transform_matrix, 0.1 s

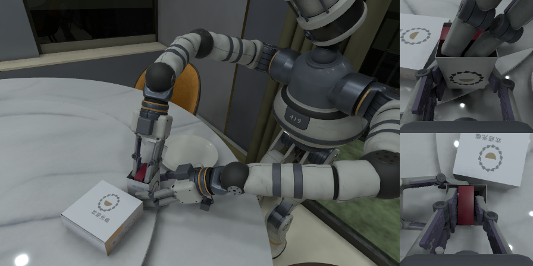R 629 -63 87, 37 28 -89, 59 -81 -1, 27. L 618 -44 37, 51 -70 -50, -81 -59 0, 60. Camera 803 334 518, -53 -61 -58, -79 60 9
right matrix: 0.719 0.589 0.370 0.629 0.520 -0.808 0.276 -0.063 0.462 -0.006 -0.887 0.087; gripper: 0.027
left matrix: 0.296 -0.809 0.508 0.618 -0.401 -0.588 -0.703 -0.044 0.867 0.004 -0.498 0.037; gripper: 0.060

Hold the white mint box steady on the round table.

right matrix: 0.718 0.589 0.370 0.629 0.520 -0.808 0.276 -0.063 0.462 -0.006 -0.887 0.088; gripper: 0.016
left matrix: 0.298 -0.809 0.507 0.618 -0.401 -0.588 -0.702 -0.044 0.866 0.005 -0.500 0.036; gripper: 0.057
